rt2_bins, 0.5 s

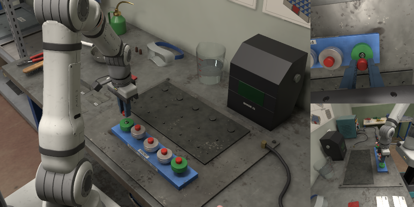R 423 201 1010, 0 0 -100, 11 99 0, 19. Base. Camera -208 -612 1823, 55 57 -61, 69 -72 -5

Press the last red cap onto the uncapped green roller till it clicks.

0 128 128 110 128 128 128 255 128 128 128
